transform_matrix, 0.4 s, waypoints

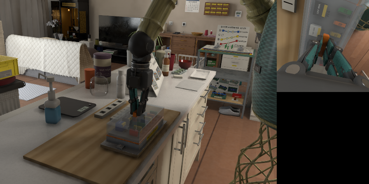R 639 141 118, 1 0 -100, -95 32 -1, 14. Base. Camera 566 990 472, 8 -94 -32, -99 -10 4
matrix: -0.324 -0.946 0.006 0.639 -0.946 0.324 0.003 0.141 -0.005 -0.005 -1.000 0.118; gripper: 0.014
base: 0.000 0.000 0.000

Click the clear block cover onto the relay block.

matrix: -0.325 -0.946 0.004 0.639 -0.946 0.325 0.007 0.142 -0.008 -0.002 -1.000 0.121; gripper: 0.000
